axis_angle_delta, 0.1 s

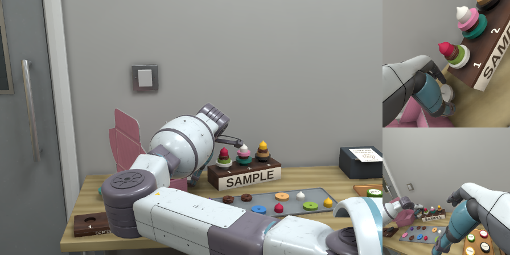R 634 -31 310, 7 78 -62, 94 15 29, 119, tips 21 -14 152, 30 130 154, 6 130 155. L 890 526 36, -3 34 -94, -100 -7 1, 39, tips 21 -17 153, 22 -99 155, 9 -54 93. Base. Camera -534 402 660, 95 9 -31, 8 -100 -2

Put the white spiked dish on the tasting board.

right position: 0.0 0.0 0.0; thumb: 0.0 0.0 0.0
left position: -0.2 0.3 0.0; index: 0.0 0.0 0.0; middle: 0.0 0.0 0.0
base: 0.0 0.0 0.0
